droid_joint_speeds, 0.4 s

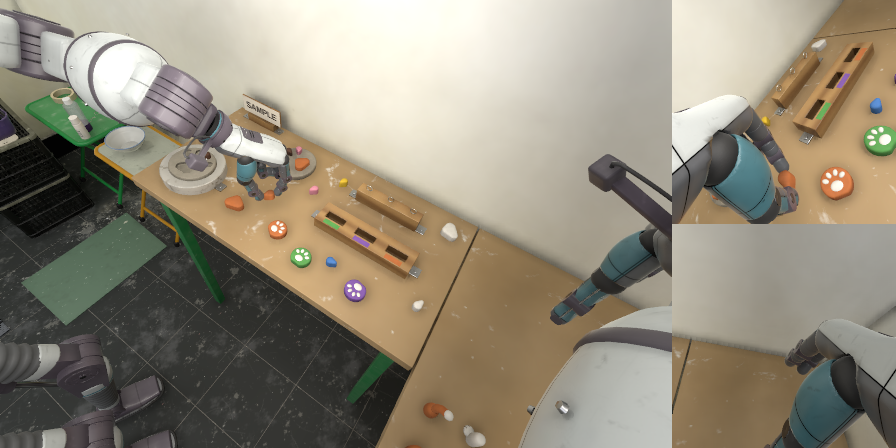R joints 81 46 -47 78 54 -72 21, 894 -395 266, 0 1 -100, 100 1 0, 119, tips 21 -14 152, 30 130 154, 6 130 155. L joints 61 43 -62 121 25 -82 62, 624 90 90, 0 -1 -100, -100 8 0, 8, tips 21 -39 153, 23 -79 154, 9 -55 79. Torso joints 509. Base. Camera 487 -366 610, 35 48 -80, 87 -49 8

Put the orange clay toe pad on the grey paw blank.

[0.00, 0.00, 0.00, 0.00, 0.00, 0.00, 0.00, 0.00, 0.000, 0.000, 0.000, 0.000, 0.000, 0.000, 0.000, 0.000, 0.000, -0.25, 0.36, 0.16, 0.27, -0.14, -0.28, 0.57, 1.00, 0.000, 0.000, 0.000, 0.000, 0.000, 0.000, 0.000, 0.000, 0.000, 0.000, 0.000, 0.000, 0.000]
